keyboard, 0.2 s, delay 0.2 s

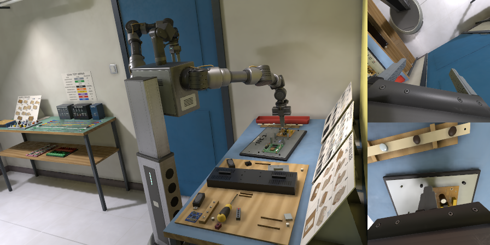R 546 684 1849, 2 100 1, 90 -1 -43, 0. L -85 227 2187, 0 100 0, -32 0 95, 110. Base. Camera 738, -4 30 95, 99 15 0

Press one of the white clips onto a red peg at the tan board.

R> d4 r19 w2
